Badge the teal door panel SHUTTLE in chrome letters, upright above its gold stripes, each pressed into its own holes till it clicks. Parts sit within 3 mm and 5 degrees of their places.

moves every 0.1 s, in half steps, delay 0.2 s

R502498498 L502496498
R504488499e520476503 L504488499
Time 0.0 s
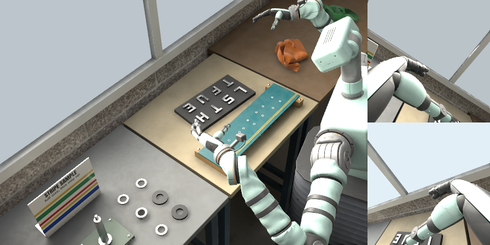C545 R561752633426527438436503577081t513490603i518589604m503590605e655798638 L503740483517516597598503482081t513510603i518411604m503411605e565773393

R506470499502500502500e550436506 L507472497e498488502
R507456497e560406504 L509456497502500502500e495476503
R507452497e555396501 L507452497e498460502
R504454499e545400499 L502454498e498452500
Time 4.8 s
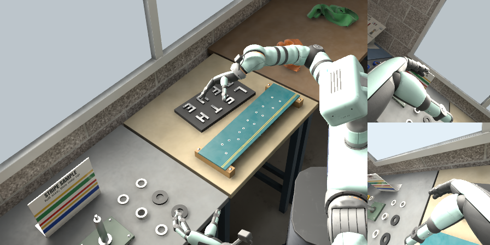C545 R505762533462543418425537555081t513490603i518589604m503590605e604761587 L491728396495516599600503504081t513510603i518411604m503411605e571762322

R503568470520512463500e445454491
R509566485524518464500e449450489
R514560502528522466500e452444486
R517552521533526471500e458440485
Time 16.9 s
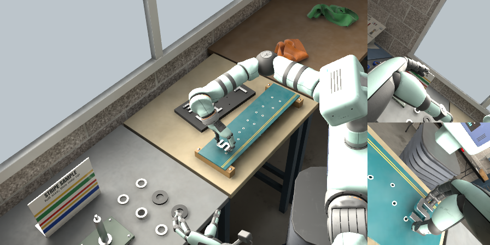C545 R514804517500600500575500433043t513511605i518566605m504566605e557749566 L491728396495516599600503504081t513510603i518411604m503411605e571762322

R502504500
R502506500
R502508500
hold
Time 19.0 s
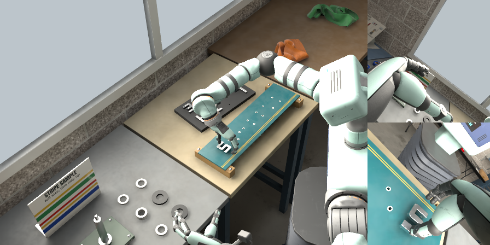C545 R517803515500600501575500433057t513505605i518574605m503574606e558750567 L491728396495516599600503504081t513510603i518411604m503411605e571762322

R507506495
R504510499
R502514500
R502520502t500501500
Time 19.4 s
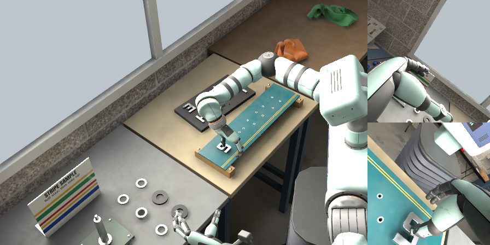C545 R521804512500600500575500433057t513505605i518574605m503574606e559752567 L491728396495516599600503504081t513510603i518411604m503411605e571762322

R501524504
Rt499503500
R499522506t499504501
Rt499505501
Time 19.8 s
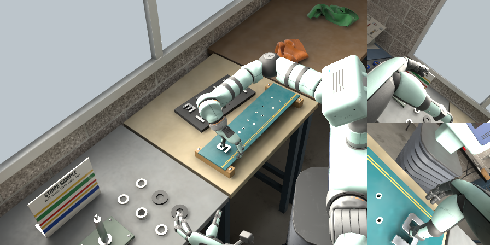C545 R521805511498600502574503433059t513502604i518574605m503574606e559752567 L492727395495516599600503504081t513510603i518411604m503411605e571762322

hold
R499520504t499505501
R499512504
R499502504t499506501i500498500m500497500
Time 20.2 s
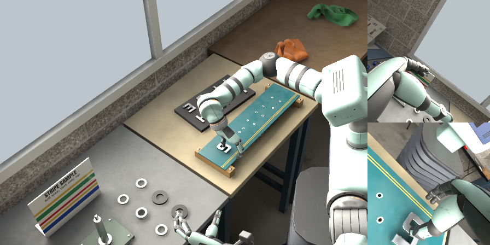C545 R521805511497600503574504433058t513503604i518574605m503574606e559752567 L492728395495516599600503504081t513510603i518411604m503411605e571761322

R499486506495498495500t499506500i500496500m500495500
R499470508495494495500t499504500i500496500
R495462519496484497500t500503500i500497500
R488466536498470500500t500502500i500497500m500498500
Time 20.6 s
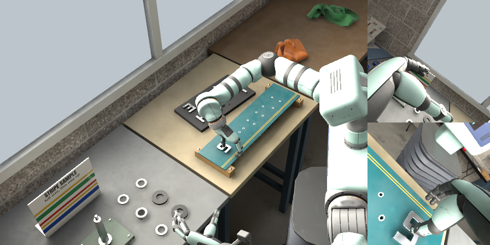C545 R520804512499600501575501434050t513508605i518571605m503571606e559752567 L491728396495516599600503504081t513510603i518411604m503411605e571762322

R476480559500452500500t500501500i500499500m500500499
R462492579500438500500
R454496590502430500500m500501500
R453496596502426500500
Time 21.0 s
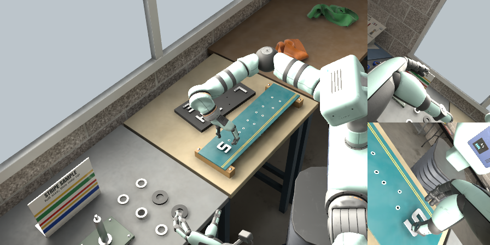C545 R516798522500600499591500458046t513510605i518568605m503569605e556744565 L491727395495516599600503504081t513510603i518411604m503411605e571762322

R455498598502424500500
R455500598502422500500
R455508596504424503500
R458518592504428503500
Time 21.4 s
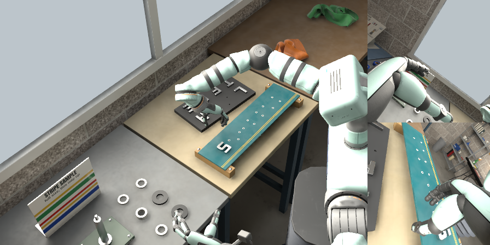C545 R505799543501600499599500512047t513510605i518569605m503570605e549733555 L491728396495516599600503504081t513510603i518411604m503411605e571762322

R464524579502438502500
R473526562502452502500
R483520540502470502500
R493514519502484500500
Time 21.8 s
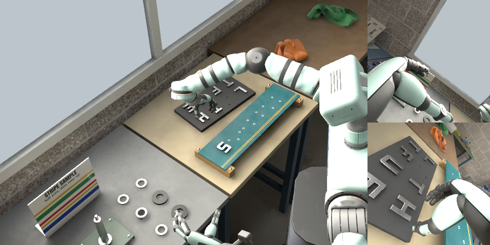C545 R496803561501600499582500558047t513510605i518569605m503570605e546733550 L491728396495516599600503504081t513510603i518411604m503411605e571762322

R499506508
R502500502502498502500
hold
hold
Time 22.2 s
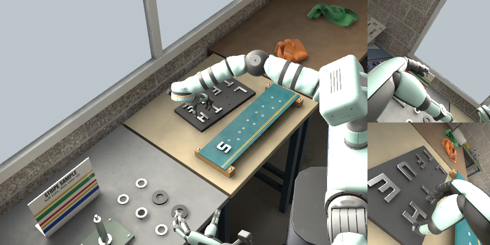C545 R494806565501600500575500566047t513510605i518569605m503570605e546736550 L491728396495516599600503504081t513510603i518411604m503411605e571762322

hold
hold
R504504501
R504512501
R504518503
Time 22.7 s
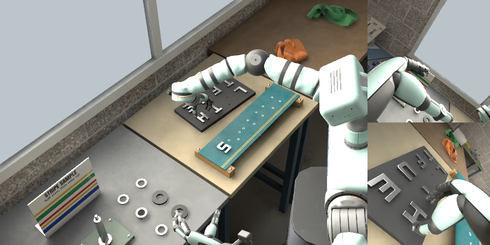C545 R494806565500600500575500566047t513510605i518569605m503570605e546736551 L491728396495516599600503504081t513510603i518411604m503411605e571762322

R504520503
R504520501
R502516500t500502500i500497500m500497500
R502510500t500505500i500495500m500495500
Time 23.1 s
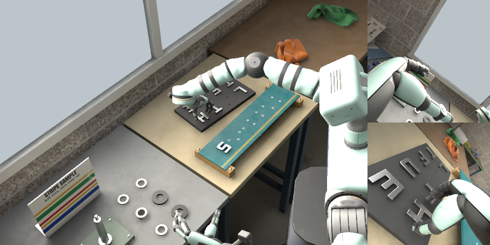C545 R494810565500600500575500566047t513510605i518569605m503570605e546738551 L491728396495516599600503504081t513510603i518411604m503411605e571762322

R504506501i500495500m500495500
Rt500504500m500496500
Rt500504499i500497499
Rt500502500i500497500m500498500
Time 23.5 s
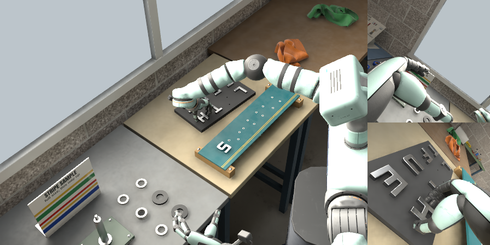C545 R494813565500600500575500566038t513514605i518564606m504565605e545741550 L491728396495516599600503504081t513510603i518411604m503411605e571762322

Rt500504500i500495500m500495500
Rt500499500i500501500m500495500
Rt500501500i500499500m500499500
Rt500508499i500495499m500499499
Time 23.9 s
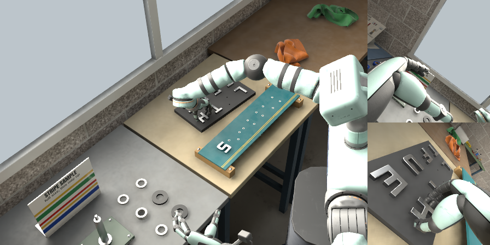C545 R494813565500600500575500566033t513516605i518561606m504562606e545741550 L491728396495516599600503504081t513510603i518411604m503411605e571762322

Rt501515497i500491498m500497498
Rt501518496i500489498m500495498
hold
Ri499489498m500494499
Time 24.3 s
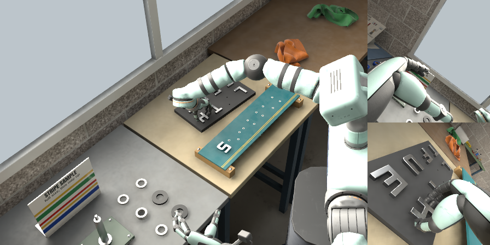C545 R494813565500600500575500566032t513517605i518561605m503562605e545741550 L491728396495516599600503504081t513510603i518411604m503411605e571762322

hold
hold
R502490500
R502482500
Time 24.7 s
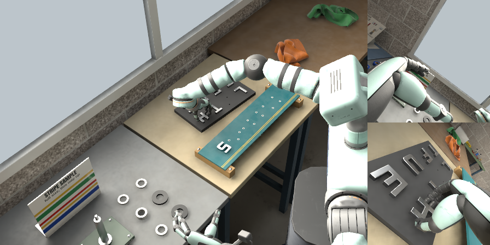C545 R494813565500600500575500566031t512517604i517561605m503561605e545741550 L491728396495516599600503504081t513510603i518411604m503411605e571762322

R504474501
R504466501
R507460497500508500500
R509460493500518500500
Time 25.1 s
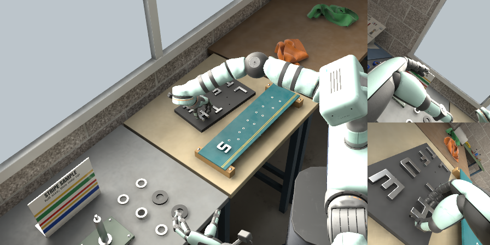C545 R494809565500600500575500566031t512517604i517561605m503561605e546738551 L491728396495516599600503504081t513510603i518411604m503411605e571762322

R514464486500536500500
R522470479500556500500
R527480470500572500500
R532490465498584500500
